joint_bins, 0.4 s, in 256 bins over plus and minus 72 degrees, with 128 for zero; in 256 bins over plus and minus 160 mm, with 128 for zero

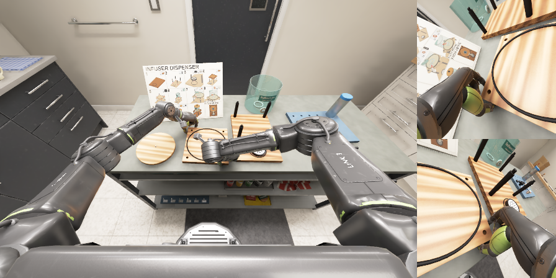R joints 75 16 -108 101 47 -101 141, 435 -78 14, 0 -1 -100, 67 -74 0, 31, tips 11 14 124, 14 76 125, 6 44 68, -10 40 60, -21 39 54. L joints 59 22 -65 58 72 -50 -22, 625 99 18, 1 1 -100, -67 74 0, 26, tips 12 -20 124, 14 -78 125, 6 -43 67, -10 -40 59, -21 -40 54. Torso joints 457. Base. Head 0 52. Camera 100 1 599, 62 0 -78, 0 -100 0

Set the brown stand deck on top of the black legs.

128 128 129 129 128 127 128 41 129 128 128 128 128 128 128 128 125 128 129 127 128 129 126 128 129 128 129 128 127 129 29 128 128 128 128 128 128 128 128 127 128 127 127 128 127 127 128 128 128 128 128 128
